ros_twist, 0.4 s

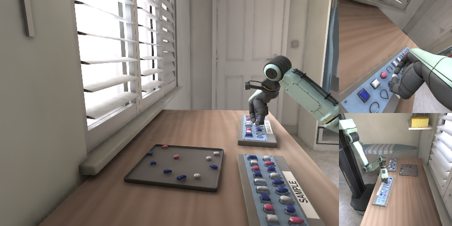R 508 -210 51, 0 1 -100, 30 -95 -1, 3, tips 22 38 129, 24 67 131, 8 53 81, -13 50 72. Base. Camera 534 831 333, 31 -93 -22, -95 -31 -3

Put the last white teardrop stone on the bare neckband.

twist: {linear: {x: -0.027, y: -0.047, z: -0.029}, angular: {x: 0.00, y: -0.01, z: -0.10}}
gripper: {position: 0.000}
thumb: {thumb_x: 0.000, thumb_y: 0.000, thumb_z: 0.000}
index: {index_x: 0.000, index_y: 0.000, index_z: 0.000}
middle: {middle_x: 0.000, middle_y: 0.000, middle_z: 0.000}
ring: {ring_x: 0.000, ring_y: 0.000, ring_z: 0.000}
cmd_vel: {linear: {x: 0.000, y: 0.000}, angular: {z: 0.000}}
